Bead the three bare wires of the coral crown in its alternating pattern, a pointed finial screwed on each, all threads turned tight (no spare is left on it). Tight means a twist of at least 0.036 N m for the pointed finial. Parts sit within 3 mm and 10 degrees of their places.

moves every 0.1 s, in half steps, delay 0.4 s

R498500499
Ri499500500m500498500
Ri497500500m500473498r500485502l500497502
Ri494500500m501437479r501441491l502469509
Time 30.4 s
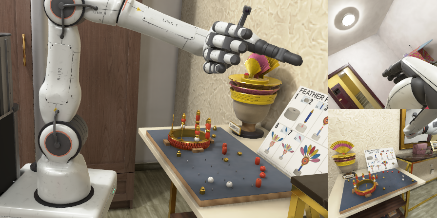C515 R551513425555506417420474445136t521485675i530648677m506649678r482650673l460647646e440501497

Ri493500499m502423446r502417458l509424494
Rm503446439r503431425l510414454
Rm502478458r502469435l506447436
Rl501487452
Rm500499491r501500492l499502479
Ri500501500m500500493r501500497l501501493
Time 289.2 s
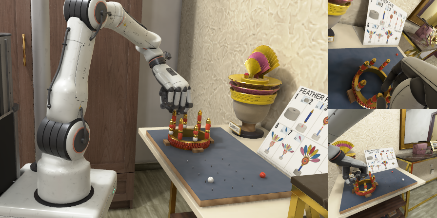C515 R519597593499600500577501437005t524547655i525587657m509561604r486557590l470555584e447505520

R496460495496492499500t494484510i496516510
R491460491492484501500t496490509i497511510
R488464489488476503500t496495507
R485472487485470504500
R485474487485468504500t499499501
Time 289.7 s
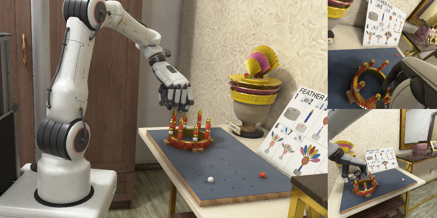C515 R519594593500600500578500437020t524538655i524596657m509562606r486557594l470555584e447505519

R483472485484468505500
R483470485482468504500t502499500
R483472485483468503500t503499500
R482472484485468504500
R482472484484468505500
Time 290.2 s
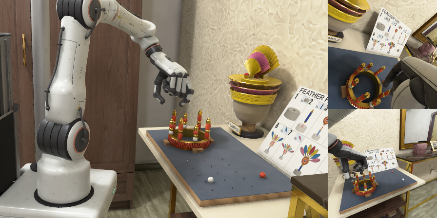C515 R516585590499599488590496457036t519527665i521607667m509562606r486557594l470555584e444503514

R482472484482468504500
R483474485485468504500
R482472484485468504500
R483474485485472504500
R487480488488478503500
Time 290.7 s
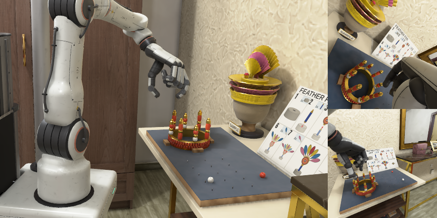C515 R511576585501596470599496490037t521526665i521607667m509562606r486557594l470555584e440502505

R491488491493484503500
R496494495
hold
hold
hold
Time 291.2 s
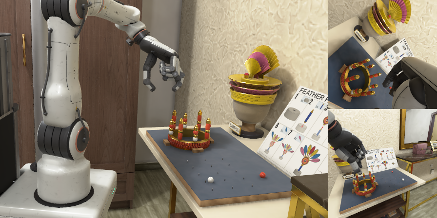C515 R507570581507591460599499515037t521526665i521607667m509562606r486557594l470555584e438501500

hold
hold
hold
hold
hold
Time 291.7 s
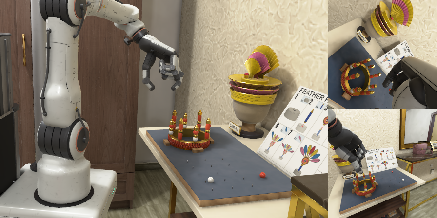C515 R507570581508591459598499518037t521526665i521607667m509562606r486557594l470555584e437501499

hold
hold
hold
hold
hold
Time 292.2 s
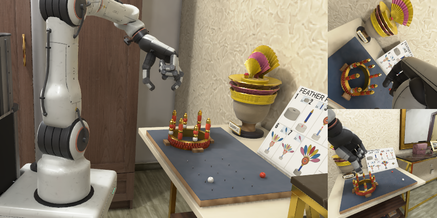C515 R507570581508591459598499518037t521526665i521607667m509562606r486557594l470555584e437501499

done
